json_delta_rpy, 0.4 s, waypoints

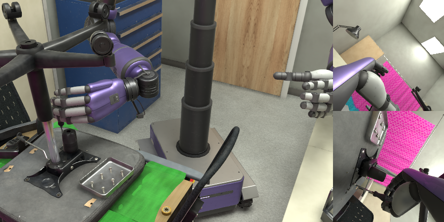R 442 -721 907, -45 -88 -18, 88 -47 11, 27, tips 27 55 217, 37 106 219, 8 109 219, -22 105 213, -48 107 191. L 754 12 1080, -18 -98 10, -96 15 -24, 168, tips 26 18 216, 37 -182 218, 7 -183 219, -22 -184 213, -49 -181 180. Camera 1647 -705 1605, -81 26 -52, 29 96 2

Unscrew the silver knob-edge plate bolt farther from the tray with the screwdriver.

{"right": {"position": {"x": 0.8, "y": 0.4, "z": -3.5}, "rotation": {"roll": 0.0, "pitch": -0.1, "yaw": 0.1}, "grip": 0.07, "thumb": {"thumb_x": 2.0, "thumb_y": 28.0, "thumb_z": -8.9}, "index": {"index_x": -1.1, "index_y": -18.9, "index_z": -6.7}, "middle": {"middle_x": -0.3, "middle_y": -6.4, "middle_z": -2.1}, "ring": {"ring_x": 1.1, "ring_y": -2.6, "ring_z": -1.6}, "little": {"little_x": -0.2, "little_y": 0.8, "little_z": 0.0}}, "left": {"position": {"x": 0.1, "y": 0.4, "z": 0.0}, "rotation": {"roll": 0.0, "pitch": -0.1, "yaw": 0.0}}}
